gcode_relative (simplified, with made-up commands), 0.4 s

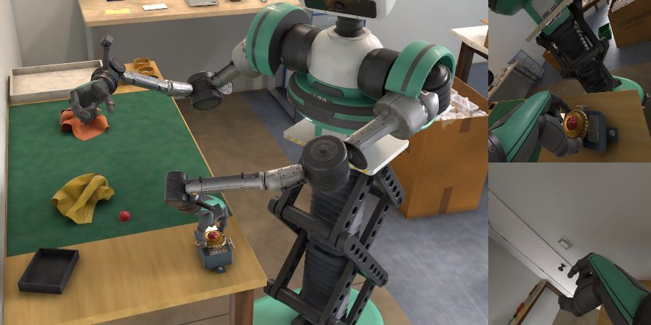R 532 -307 381, 28 96 -10, 96 -27 6, 24, tips 15 20 124, 15 74 125, 6 44 75, -10 40 66, -21 39 59. L 384 -97 60, -2 -1 -100, 99 10 -2, 37, tips 15 -11 124, 15 -82 125, 6 -43 74, -10 -40 66, -21 -39 59. Base. Camera 1186 705 983, -64 -56 -53, -67 74 2

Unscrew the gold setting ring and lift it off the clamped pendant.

T1 G91 G1 X0.0 Y0.0 Z0.0 A0.0 B0.0 C0.0 S23.3
T2 G91 G1 X-0.5 Y0.6 Z-0.3 A0.4 B-0.2 C9.2 S13.1
T2 M100 (thumb) 1.1 -11.3 -1.0
T2 M100 (index) 0.9 11.1 -0.9
T2 M100 (middle) 0.0 0.1 -3.2
T2 M100 (ring) 0.0 0.0 -2.2
T2 M100 (little) -0.3 0.0 -2.2
